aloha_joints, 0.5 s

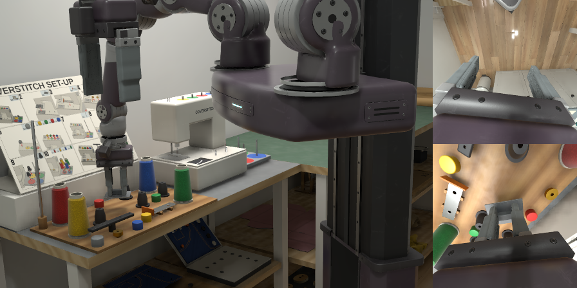R joints 53 68 24 72 -1 16 50, 312 -522 67, 0 -1 -100, 98 -21 0, 27. L joints -1 11 1 123 0 45 25, 375 181 433, 0 0 -100, -40 92 0, 94. Torso joints 937. Base. Camera 451 1006 537, -26 -94 -23, -96 27 -3
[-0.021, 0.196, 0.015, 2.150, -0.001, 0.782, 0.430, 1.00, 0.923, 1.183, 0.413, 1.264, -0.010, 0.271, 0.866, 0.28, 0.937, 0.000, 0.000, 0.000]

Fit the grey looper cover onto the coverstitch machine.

[-0.021, 0.197, 0.015, 2.149, -0.001, 0.782, 0.430, 1.00, 1.179, 1.045, 0.430, 1.378, -0.037, 0.280, 0.317, 0.00, 0.937, 0.000, 0.000, 0.000]
